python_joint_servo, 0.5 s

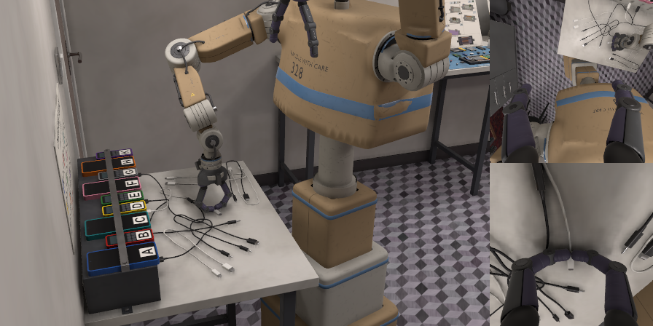R joints 74 20 -121 97 -53 -18 -17, 303 -181 0, 0 4 -100, -100 -1 0, 0, tips 0 -9 129, 0 7 129. L joints 170 6 -117 94 -73 77 -101, 255 125 559, 0 0 -100, 0 -100 0, 126, tips 0 75 146, 0 -74 147. Torso joints 617. Base. Camera 975 1108 870, -46 -77 -44, -85 52 -2
right.servo_j([1.297, 0.354, -2.109, 1.685, -0.921, -0.316, -0.291])
right.gripper.move(0.000)
right.move_thumb(0.000, -0.009, 0.129)
right.move_index(0.000, 0.007, 0.129)
left.servo_j([2.962, 0.111, -2.048, 1.647, -1.283, 1.348, -1.762])
left.gripper.move(0.126)
left.move_thumb(0.000, 0.075, 0.146)
left.move_index(0.000, -0.074, 0.147)
torso.move(0.617)
base.move(0.000, 0.000, 0.000)

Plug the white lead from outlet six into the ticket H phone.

right.servo_j([1.355, 0.421, -2.072, 1.777, -0.982, -0.305, -0.183])
right.gripper.move(0.001)
right.move_thumb(0.000, -0.003, 0.125)
right.move_index(0.000, -0.003, 0.123)
